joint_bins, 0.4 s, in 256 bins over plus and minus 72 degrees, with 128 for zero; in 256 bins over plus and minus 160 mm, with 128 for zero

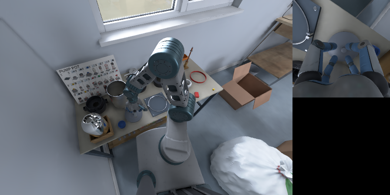R joints 19 -79 19 135 0 26 -30, 355 186 70, 0 0 -100, 0 100 0, 42, tips 0 -30 158, 30 0 157, 0 31 158, -30 0 157. Torso joints 585. Base. Camera 9 153 783, 53 -8 -84, -14 -99 0

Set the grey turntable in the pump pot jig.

124 132 129 120 128 135 128 67 128 128 128 128 128 128 128 128 128 128 128 128 128 128 128 128
